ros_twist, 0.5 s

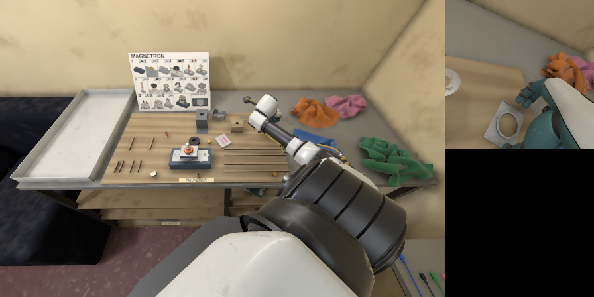R 373 -628 51, 0 -1 -100, 24 -97 1, 64, tips 15 7 124, 24 86 125, 6 87 125, -10 40 66, -21 39 60. Base. Head -41 53. Camera 47 -55 677, 45 -39 -80, -65 -76 0

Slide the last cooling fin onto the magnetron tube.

twist: {linear: {x: -0.001, y: -0.001, z: -0.009}, angular: {x: 0.00, y: -0.01, z: -0.01}}
gripper: {position: 0.065}
thumb: {thumb_x: 0.000, thumb_y: 0.000, thumb_z: 0.000}
index: {index_x: 0.000, index_y: 0.000, index_z: 0.000}
middle: {middle_x: 0.000, middle_y: 0.000, middle_z: 0.000}
ring: {ring_x: 0.000, ring_y: 0.000, ring_z: 0.000}
little: {little_x: 0.000, little_y: 0.000, little_z: 0.000}
cmd_vel: {linear: {x: 0.000, y: 0.000}, angular: {z: 0.000}}
head: {pan: 0.00, tilt: 0.00}
